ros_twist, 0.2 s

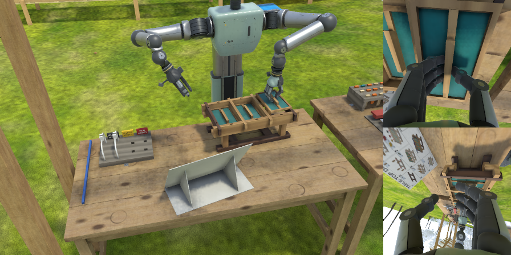R 451 -387 383, 29 51 -81, -95 9 -29, 34, tips 0 -27 145, 23 25 147, 0 25 147, -23 25 147. L 399 132 232, 0 -5 -100, -4 100 -5, 7, tips 0 15 144, 23 -11 146, 0 -11 147, -23 -11 146. Base. Camera 1954 -604 1251, -80 12 -59, 19 98 -6

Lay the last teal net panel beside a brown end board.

right_twist: {linear: {x: 0.000, y: 0.002, z: 0.001}, angular: {x: 0.00, y: 0.00, z: 0.00}}
right_gripper: {position: 0.034}
right_thumb: {thumb_x: 0.000, thumb_y: 0.000, thumb_z: 0.000}
right_index: {index_x: 0.000, index_y: 0.000, index_z: 0.000}
right_middle: {middle_x: 0.000, middle_y: 0.000, middle_z: 0.000}
right_ring: {ring_x: 0.000, ring_y: 0.000, ring_z: 0.000}
left_twist: {linear: {x: -0.001, y: 0.001, z: -0.040}, angular: {x: -0.06, y: 0.02, z: 0.00}}
left_gripper: {position: 0.000}
left_thumb: {thumb_x: 0.000, thumb_y: 0.000, thumb_z: 0.000}
left_index: {index_x: 0.000, index_y: 0.000, index_z: 0.000}
left_middle: {middle_x: 0.000, middle_y: 0.000, middle_z: 0.000}
left_ring: {ring_x: 0.000, ring_y: 0.000, ring_z: 0.000}
cmd_vel: {linear: {x: 0.000, y: 0.000}, angular: {z: 0.00}}
